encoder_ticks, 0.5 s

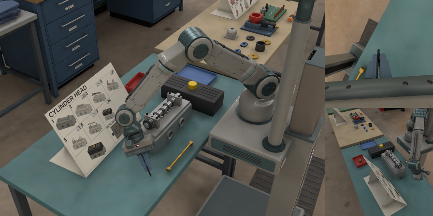R joints -55 47 -2 92 31 58 89, 299 481 77, -46 8 -88, 75 57 -34, 4. Torso joints 553. Camera -288 1297 1144, 42 -66 -61, -84 -54 0
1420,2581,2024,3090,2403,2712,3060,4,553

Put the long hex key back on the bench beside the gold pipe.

1422,2650,2029,3052,2456,2709,3132,0,553
